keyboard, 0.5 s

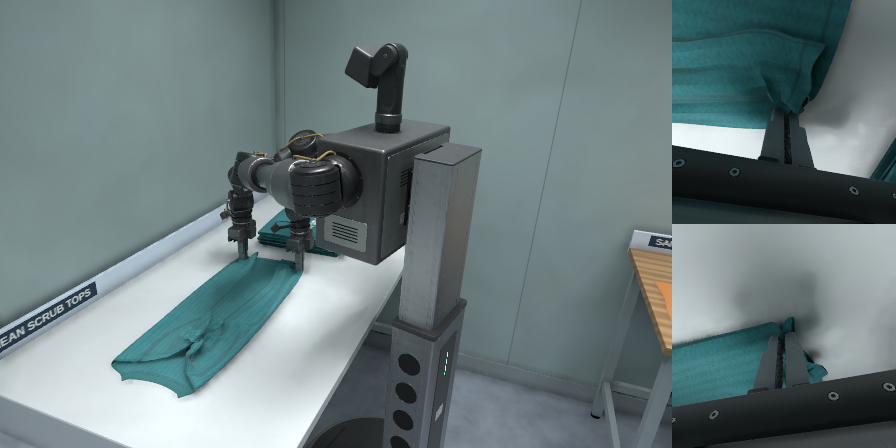R -299 781 1557, 0 100 0, 37 0 93, 5. L -98 781 1490, 0 100 0, 37 0 93, 3. Base. Camera 1598, 1 39 92, 100 -3 0

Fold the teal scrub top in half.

R> d6 r29 w7 L> d4 r30 w2 z2
